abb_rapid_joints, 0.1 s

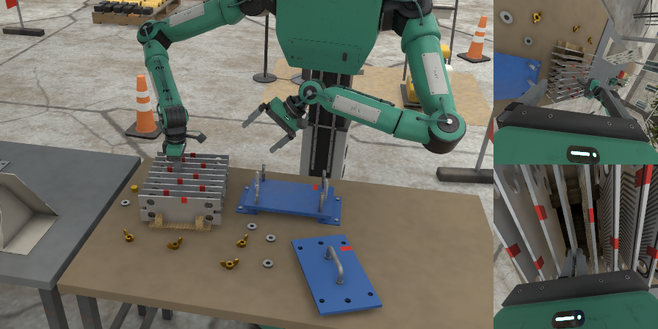R joints 16 68 -53 109 55 -66 -66, 399 -413 947, 1 1 -100, 96 27 1, 5. L joints 53 23 -82 122 38 -60 116, 425 -114 1156, 25 -66 -71, 25 -66 71, 110. Torso joints 908. Base. Camera 1679 280 1879, -80 -28 -53, -34 94 1
T_ROB_R: MoveAbsJ [15.7,68.1,-52.7,109.5,55.3,-66.1,-65.5], vmax, fine, tool0;
T_ROB_R: g_MoveTo 4.6;
T_ROB_L: MoveAbsJ [53.0,23.4,-81.6,121.9,38.4,-59.8,116.3], vmax, fine, tool0;
T_ROB_L: g_MoveTo 110.0;
Set_torso [908.1];
Set_base [0.0,0.0,0.0];

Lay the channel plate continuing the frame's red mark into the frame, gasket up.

T_ROB_R: MoveAbsJ [15.8,68.3,-52.6,109.8,55.5,-66.3,-65.4], vmax, fine, tool0;
T_ROB_R: g_MoveTo 0.5;
T_ROB_L: MoveAbsJ [53.0,23.4,-81.5,122.0,38.4,-59.9,116.3], vmax, fine, tool0;
Set_base [-0.1,-0.2,0.0];
